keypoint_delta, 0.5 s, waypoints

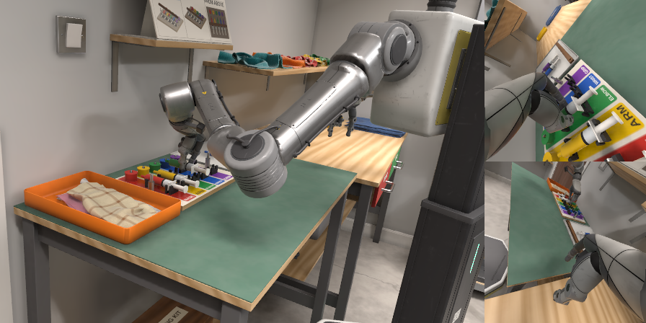R 401 304 1482, 0 100 0, -92 0 -40, 47, tips 12 8 134, 16 94 136, 7 47 81, -11 43 71. L -122 371 1122, -18 98 9, -45 0 -90, 7, tips 16 -34 134, 17 -66 135, 7 -49 68, -12 -47 60. Base. Camera 434, 3 29 96, 99 -11 0

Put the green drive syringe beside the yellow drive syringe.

R500500500496500498504500502t500500500i500500500m500500500r500500499 L501503501502500507495500494t501487495i502513495m500500500r500500500 B500499500
